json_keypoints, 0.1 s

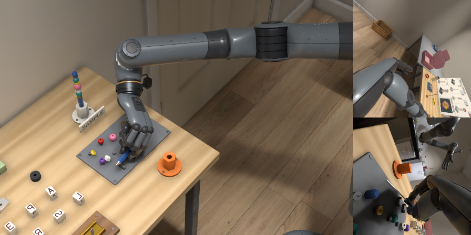R 632 35 43, 23 64 -73, -83 53 20, 0, tips 15 36 123, 24 56 124, 6 44 68, -13 41 60. L 246 505 342, 95 -18 -27, -7 -92 39, 96, tips 17 13 122, 29 -106 123, 6 -107 125, -18 -107 121. Base. Camera 293 724 1099, 19 -60 -77, -96 -30 0
{"right": {"points": [604.8, -42.0, 130.8, 640.3, 29.4, 40.6, 623.8, 39.9, 44.6], "thumb": [14.6, 36.2, 122.6], "index": [24.3, 56.4, 124.2], "middle": [5.6, 43.6, 68.1], "ring": [-13.3, 40.8, 60.2]}, "left": {"points": [132.3, 526.6, 374.3, 242.0, 451.4, 365.0, 249.9, 558.0, 319.9], "thumb": [16.8, 12.6, 122.0], "index": [29.1, -106.0, 123.5], "middle": [5.6, -106.9, 124.6], "ring": [-18.0, -107.0, 121.0]}, "base": [0.0, 0.0, 0.000]}

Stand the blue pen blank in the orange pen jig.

{"right": {"points": [604.6, -37.6, 156.8, 636.1, 28.4, 61.1, 620.6, 40.2, 66.3], "thumb": [19.3, 52.9, 116.7], "index": [23.5, 39.9, 116.9], "middle": [5.6, 43.6, 65.5], "ring": [-13.3, 41.3, 58.6]}, "left": {"points": [132.0, 526.4, 374.4, 241.7, 451.3, 365.0, 249.6, 557.9, 320.0]}}
